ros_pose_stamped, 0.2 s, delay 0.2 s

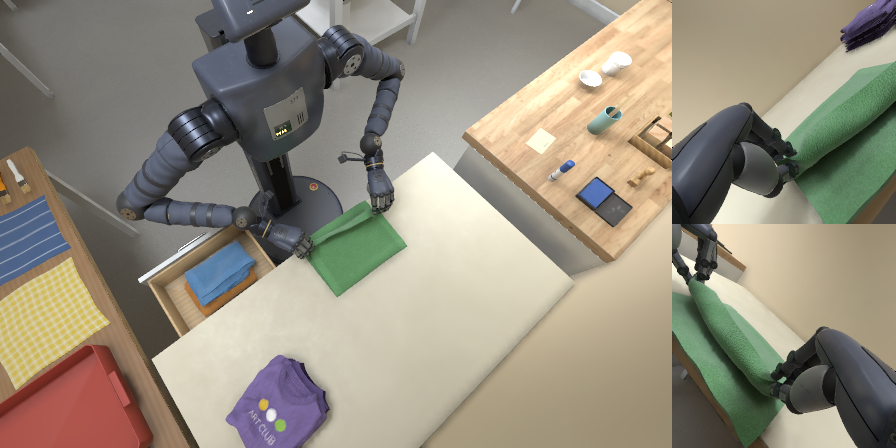R 360 -135 854, 48 29 -83, 71 41 56, 0, tips 17 36 125, 22 52 126, 4 44 124, -13 47 122, -28 49 109. L 403 119 854, 47 -25 -84, -75 39 -54, 0, tips 16 -32 123, 22 -48 125, 4 -45 125, -13 -47 122, -28 -49 109. Base. Camera 659 -293 1839, -29 26 -92, 64 77 2
right_pose: {position: {x: 0.3598, y: -0.1349, z: 0.8539}, orientation: {x: 0.476, y: 0.828, z: 0.258, w: 0.144}}
right_gripper: {position: 0.0000}
right_thumb: {thumb_x: 0.0166, thumb_y: 0.0360, thumb_z: 0.1247}
right_index: {index_x: 0.0221, index_y: 0.0523, index_z: 0.1263}
right_middle: {middle_x: 0.0038, middle_y: 0.0444, middle_z: 0.1240}
right_ring: {ring_x: -0.0126, ring_y: 0.0471, ring_z: 0.1218}
right_little: {little_x: -0.0280, little_y: 0.0491, little_z: 0.1095}
left_pose: {position: {x: 0.4031, y: 0.1194, z: 0.8543}, orientation: {x: -0.496, y: 0.822, z: -0.241, w: 0.143}}
left_gripper: {position: 0.0000}
left_thumb: {thumb_x: 0.0163, thumb_y: -0.0324, thumb_z: 0.1229}
left_index: {index_x: 0.0218, index_y: -0.0481, index_z: 0.1249}
left_middle: {middle_x: 0.0036, middle_y: -0.0454, middle_z: 0.1249}
left_ring: {ring_x: -0.0128, ring_y: -0.0474, ring_z: 0.1217}
left_little: {little_x: -0.0279, little_y: -0.0490, little_z: 0.1094}
base: {forward: 0.0000, left: 0.0000, turn_left: 0.000}

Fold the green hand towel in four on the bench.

right_pose: {position: {x: 0.3432, y: -0.1352, z: 0.8370}, orientation: {x: 0.493, y: 0.807, z: 0.278, w: 0.169}}
right_thumb: {thumb_x: 0.0198, thumb_y: 0.0724, thumb_z: 0.1056}
right_index: {index_x: 0.0181, index_y: 0.0271, index_z: 0.1139}
right_middle: {middle_x: 0.0052, middle_y: 0.0369, middle_z: 0.1195}
right_ring: {ring_x: -0.0126, ring_y: 0.0478, ring_z: 0.1218}
right_little: {little_x: -0.0280, little_y: 0.0490, little_z: 0.1095}
left_pose: {position: {x: 0.3883, y: 0.1201, z: 0.8381}, orientation: {x: -0.503, y: 0.809, z: -0.259, w: 0.161}}
left_thumb: {thumb_x: 0.0195, thumb_y: -0.0636, thumb_z: 0.1090}
left_index: {index_x: 0.0179, index_y: -0.0283, index_z: 0.1148}
left_middle: {middle_x: 0.0053, middle_y: -0.0364, middle_z: 0.1195}
left_ring: {ring_x: -0.0128, ring_y: -0.0479, ring_z: 0.1217}
left_little: {little_x: -0.0277, little_y: -0.0495, little_z: 0.1094}
base: {forward: -0.0002, left: 0.0000, turn_left: 0.000}
